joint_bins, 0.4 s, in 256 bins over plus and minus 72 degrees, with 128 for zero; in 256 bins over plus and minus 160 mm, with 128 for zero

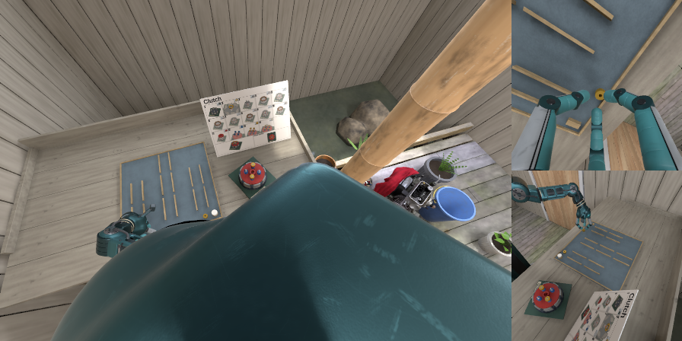R joints -22 18 69 -35 -67 -116, 509 109 54, 0 0 -100, -83 56 0, 26, tips 0 -21 153, 19 11 152, -19 11 153. Torso joints 830. Base. Head -53 63. Camera 69 -50 885, 28 -36 -89, -79 -61 0

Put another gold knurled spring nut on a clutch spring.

128 130 114 125 137 136 44 128 128 128 128 128 128 128 128 128 128 128 128 128 128 128
